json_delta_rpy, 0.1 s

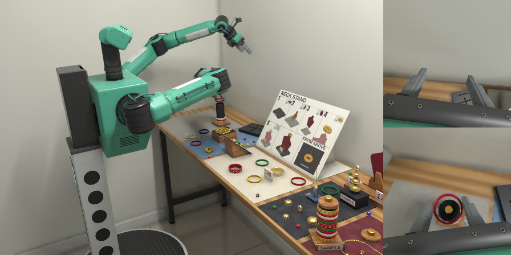R 684 252 162, 62 26 -74, 39 -92 0, 55. L 833 204 415, 66 -4 -75, -6 -100 0, 75. Base. Camera -236 -1471 732, 36 86 -36, 91 -42 -7

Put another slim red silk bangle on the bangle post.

{"right": {"position": {"x": 0.5, "y": -0.5, "z": -8.9}}}
